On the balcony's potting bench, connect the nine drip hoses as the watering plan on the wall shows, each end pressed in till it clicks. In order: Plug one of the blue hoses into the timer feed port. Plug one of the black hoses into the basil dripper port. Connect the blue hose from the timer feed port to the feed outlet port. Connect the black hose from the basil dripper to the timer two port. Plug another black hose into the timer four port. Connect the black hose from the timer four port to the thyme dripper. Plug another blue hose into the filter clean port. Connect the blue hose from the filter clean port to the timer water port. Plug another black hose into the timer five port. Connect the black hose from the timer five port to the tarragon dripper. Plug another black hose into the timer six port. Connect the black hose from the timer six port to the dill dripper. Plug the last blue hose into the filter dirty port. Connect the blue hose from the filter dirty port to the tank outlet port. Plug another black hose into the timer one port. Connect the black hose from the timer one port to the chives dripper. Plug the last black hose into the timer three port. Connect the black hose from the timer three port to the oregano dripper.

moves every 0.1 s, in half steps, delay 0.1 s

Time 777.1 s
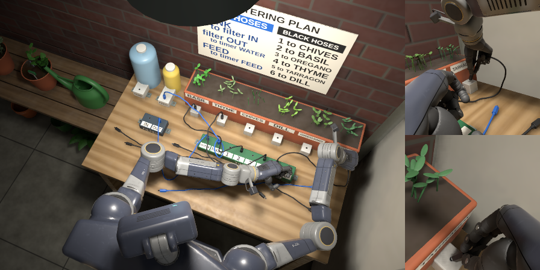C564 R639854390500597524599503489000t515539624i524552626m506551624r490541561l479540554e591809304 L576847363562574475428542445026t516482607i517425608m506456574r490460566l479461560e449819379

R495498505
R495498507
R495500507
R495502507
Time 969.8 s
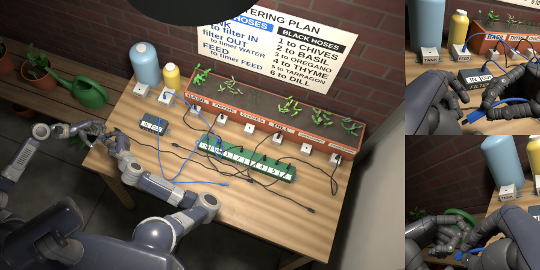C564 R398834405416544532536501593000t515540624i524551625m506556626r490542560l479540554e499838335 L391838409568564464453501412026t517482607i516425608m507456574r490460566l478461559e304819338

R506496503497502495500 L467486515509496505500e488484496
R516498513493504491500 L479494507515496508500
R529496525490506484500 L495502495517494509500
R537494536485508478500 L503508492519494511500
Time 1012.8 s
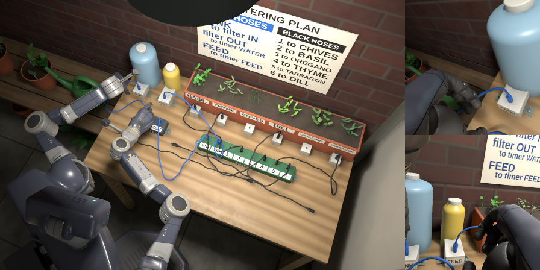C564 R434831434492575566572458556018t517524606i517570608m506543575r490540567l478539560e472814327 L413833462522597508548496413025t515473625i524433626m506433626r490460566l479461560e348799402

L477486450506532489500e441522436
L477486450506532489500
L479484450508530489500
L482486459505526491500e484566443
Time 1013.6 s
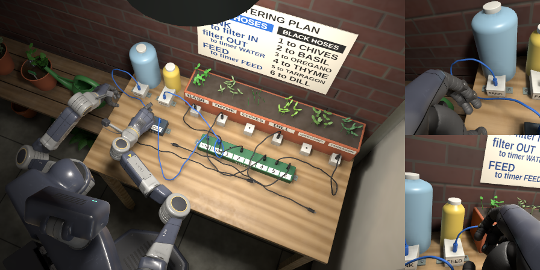C564 R435831434492575566572458556018t517524606i517570608m506543575r490540567l478539560e472814327 L406828446537593505514500401025t515473625i524433626m506433626r490460566l479461560e335820378

hold
hold
hold
Lt500501500i500498500m500501499
Lt500509501i499489502m499508494
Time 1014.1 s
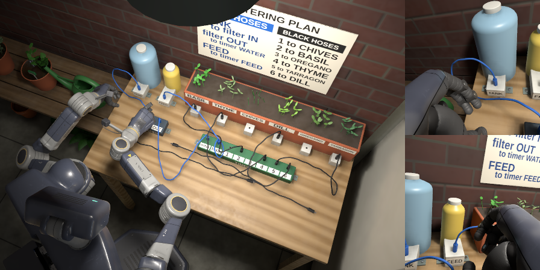C564 R434830434492574566572458556018t517524606i517570608m506543575r490540567l478539560e472814327 L406828447537593505514500401025t515473625i524433626m506433626r490460566l479461560e335820378

Lt499523502i496475502m499521476
Lt500533500i494468499m500522461
Lt500530497i494474496m501512460
Li495486496m501501476
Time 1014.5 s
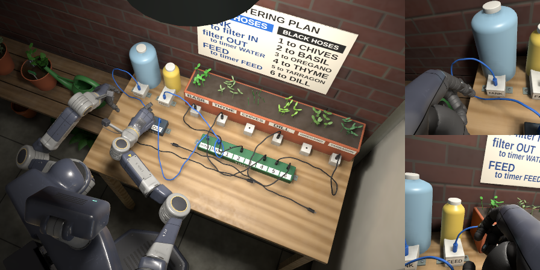C564 R434830434492575566572458556018t517524606i517570608m506543575r490540567l478539560e472814327 L406828447537593505514500401056t515501626i519403627m506456593r490460566l479461560e335820378

Lm500500489
Lm500500496
hold
Rt500499501i500501502 Lm500500499
Rt501494509i500508511m499501510
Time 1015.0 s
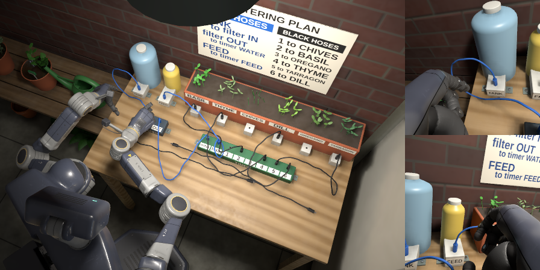C564 R434830434492575566572458556018t517524606i517570608m506543575r490540567l478539560e472814327 L406828447537593505514500401072t515512623i515395624m506456575r490460566l479461560e335820378

Rt501483516i501522517m498513533
Rt497472516i504531513m499543547
Rt498474508i506524504m501557537
Rt499482500i506511499m502549516
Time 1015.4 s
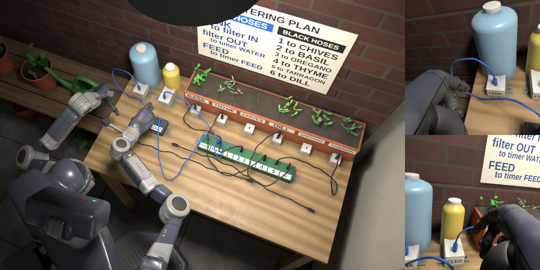C564 R434830434492575566572458556053t517507623i518594625m505557609r490540567l478539560e472814327 L406828447537593505514500401072t515513623i515395624m506456575r490460566l479461560e335820378

Rt500492498i503503499m501521503
Rt500495499m500509499
hold
hold
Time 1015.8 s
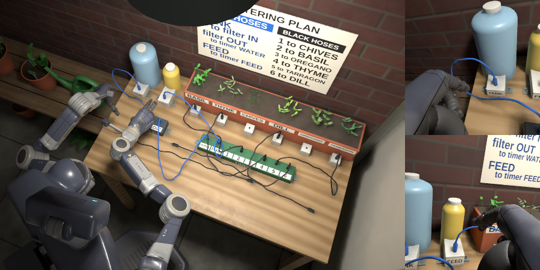C564 R434830434492575566572458556096t515489623i523603625m506603626r490540567l478539560e472814327 L406828447537593505514500401072t515513623i515395624m506456575r490460566l479461560e335820378

B500498505
B499494517
B498489533
B498484547
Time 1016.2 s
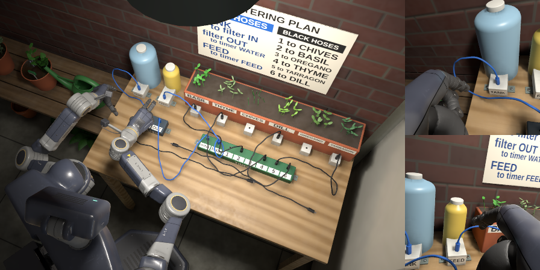C564 R432831434491575566571458557096t515488623i523604625m506606625r490540567l478539560e472814328 L404828446537593506516500401072t515513623i515395624m506456575r490460566l479461560e333820376

B498480558
B498478564
B498477567
B498478565
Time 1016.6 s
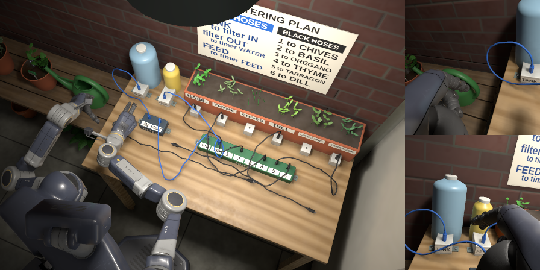C564 R411830429480574564560458568096t515488623i523604625m506606625r490540567l478539560e469814331 L381828435535593512533500405072t515513623i515395624m506456575r490460566l479461560e324820355

B498480558
B498484547
B499488534
B499494519
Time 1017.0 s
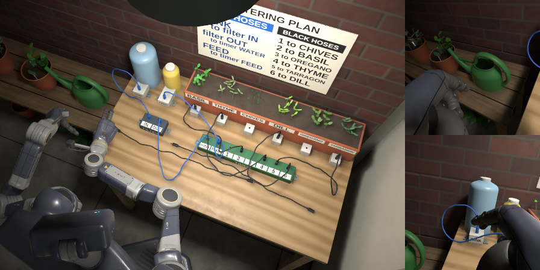C564 R391830420469574559547458578096t515488623i523604625m506606625r490540567l478539560e465814334 L361828421533593518549500413072t515513623i515395624m506456575r490460566l479461560e319820332

hold
hold
hold
hold
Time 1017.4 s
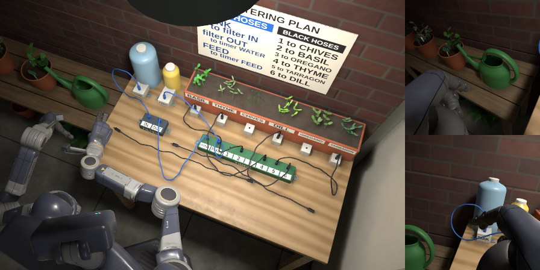C564 R387831418467575558544458579096t515488623i523604625m506606625r490540567l478539560e464814334 L357828418532593519552500415072t515513623i515395624m506456575r490460566l479461560e318820327

hold
hold
hold
hold
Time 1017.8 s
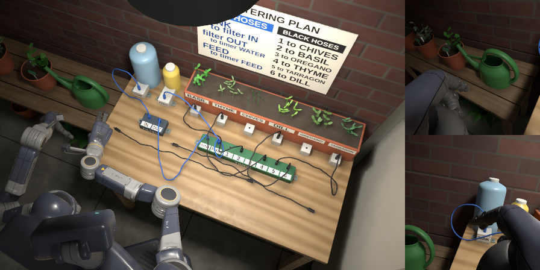C564 R388830418467574558544458579096t515488623i523604625m506606625r490540567l478539560e464814334 L357828418532593519552500415072t515513623i515395624m506456575r490460566l479461560e318820327

R531496482498500500500t500504501i501496500m500495500 L508500501500506502500t500496501i499504501
R564494467496500501500t500512501i501489500m500487500 L516500504501512504500t500488502i499511502e510512514
R587494459496500501500t499512501m500487500 L525500506501516506500t500486501i500511501e517524521
R596492454494500501500t499513500i500494498m500487500 L529502507501520508500t500488498i500513496e520526525
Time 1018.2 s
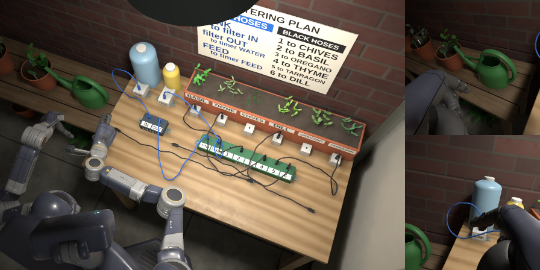C564 R394830415467575557544459580092t516493624i524598627m506600625r490540567l478539560e472817334 L358828419532593518548501412065t515508624i515400625m506456575r490460566l479461560e319821329

R599492450492500501500t500512500i500491499m500487500 L527504508501522508500t500490493i500511491e522526528
R597494450494500499500t500513500i500487500m500488500e585526471 L527504510501522506500t500488486i501513483e522524528
R597494450494500499500t500513500i500486500m500488500e582522464 L527504510501522506500t501489485i502511486e522518528
R599492450492500501500t500511500i500488500m500488500e579522457 L527504510501522508500t501489489i501510492e514508524
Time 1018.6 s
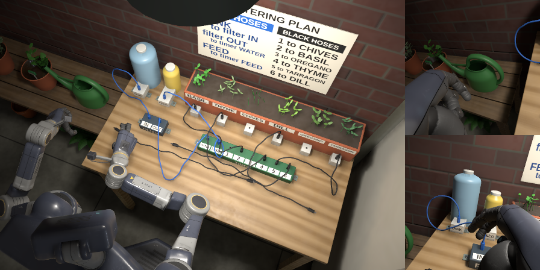C564 R418828404466578553544463582056t515511624i524582625m506582625r490540567l478539560e496825327 L365830422528595513531503405035t515488615i516420612m506456575r490460566l479461560e325827336

R599494450492500501500t500510500i500488500m500488500e576522451 L529502508501522508500t501488494i501510498
R597496448494500501500t500509500i500495500m500495500e573520444 L529502508501522508500t501491498i501510500
R595494446494500501500t500502500i500496500m500496500e570518440 L529502508501522508500t501491499i500505500
R594494443492500501500t500503500i500498500e565518435 L529504508501520508500t500498500i500501499
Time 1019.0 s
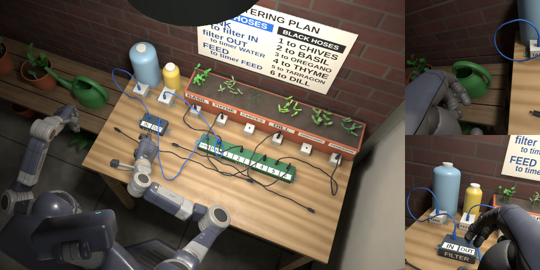C564 R437827395465580550545468583033t515522624i524570625m506570625r490540567l478539560e509828318 L370831424525597509516505401018t516477607i517431608m506456575r490460566l479461560e325826339

R592498439492500499500r500500499l501500499e558518428 L529504510501520506500t500503500i501502499m500500498r500499498l500500499
R589498437492500499500t500504499i500498499m500498499r500500497l501500498e553516421 L529502510501522506500t500503500i500502500m501500500r500499500l500499500
R585498432492500501500t500501500i500499500m500499500r500500499l501500500e547516416 L527502508501522508500t501498500m500500501l500500501
R584498430492500501500m500501500r500500501l500500501e542514411 L527504508501522508500m500500501r500500501l500500501
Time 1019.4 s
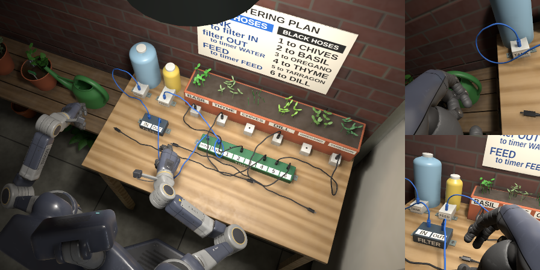C564 R457827382465582545545472585028t515525624i524568625m506568625r490540565l479539559e522833302 L377832427520598505499505400016t517476607i518434607m506456573r490460565l479461559e326824344

R584500430492500501500i500501501l500500501e533510406 L529504510501522506500t500498500
R583500432492500501500e528508399 L529502508501522506500t500499499i501503499m500500498r500500498l500500498
R582500430492500501500e520506396 L527504508503522509500t500498500i500501500m500500499r500501500l501500500
R582500430490500500500 L529506508503522509500t500498499i500502499r500500499l500500499
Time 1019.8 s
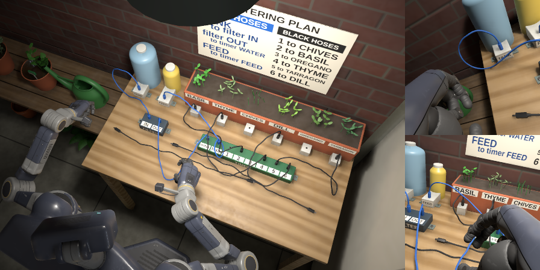C564 R476827367465584540545478586029t515525624i524569626m506569625r490540566l479539560e530836280 L382833429515599502482505402012t517473606i518435608m506456574r490460566l478461560e327822349

R584500430490500500500 L529508510501522508500t500499500i499499500m500500501r500500501l500500501
R584500430492500501500e490500393 L529512510501522508500i500499500
R584500430492500501500e485496399 L529520508501522506500
R584500430492500501500e479494410 L527528508501520506500
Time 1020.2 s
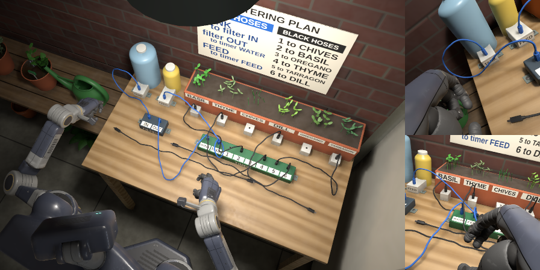C564 R494827352464587535545483588029t515525624i524569626m506569625r490540566l479539560e530837257 L389835432509600501465504406010t517471606i518435607m506457574r490460566l478461560e329820354

R584500430492500501500e476494421 L525540508501520508500
R582498430492500501500e474492433 L525552508501520506500
R580500429492500501500e477490442 L521558507501516504500
R580500427492500501500e479488450 L517560505501512504500
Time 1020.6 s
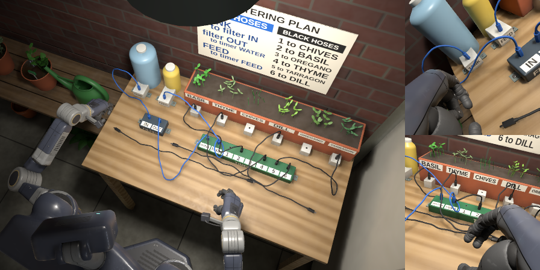C564 R513827337464588530546489588029t515525624i524569626m506569625r490540566l479539560e525836238 L394844434503600500450502413011t517471606i518435607m506456574r490460566l478461560e332822357

R578498425492500501500e482488461 L512560504499510504500
R576498425492500501500e484500483 L508558501500508502500
R574498424490500500500e492498489 L504556501502504502500
R570498426492500501500e499486482 L502552500
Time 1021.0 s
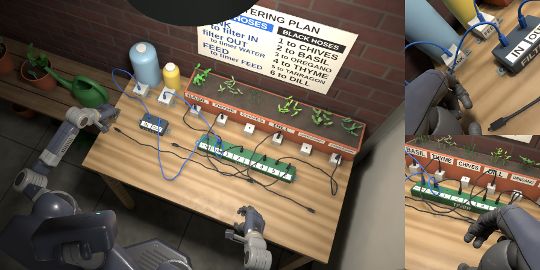C564 R531827321463590525546494589029t515525624i524569626m506569625r490540566l479539560e520835230 L397858436501600499443500418011t517471606i518435607m506456574r490460566l478461560e335827356

R558498436492500501500e503480478 L502542498
R544498452494500501500e504482484 L498530498
R524498475 L498514498
hold
